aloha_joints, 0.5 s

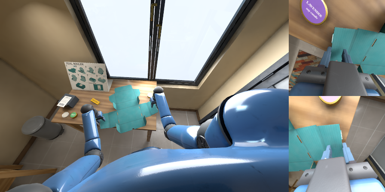R joints 7 12 85 4 -97 -6, 508 -252 41, 0 7 -100, 0 -100 -7, 38. L joints 6 12 85 4 -97 -6, 509 244 41, 0 -8 -100, 0 -100 8, 37. Torso joints 687. Base. Camera 98 -22 862, 54 -17 -82, -30 -95 0
[0.106, 0.209, 1.478, 0.078, -1.695, -0.098, 0.40, 0.122, 0.207, 1.480, 0.072, -1.692, -0.110, 0.40, 0.687, 0.000, 0.000, 0.000]

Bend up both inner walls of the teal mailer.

[0.060, 0.210, 1.556, 0.092, -1.772, -0.044, 0.38, 0.078, 0.208, 1.558, 0.086, -1.770, -0.059, 0.38, 0.686, 0.000, 0.000, 0.000]
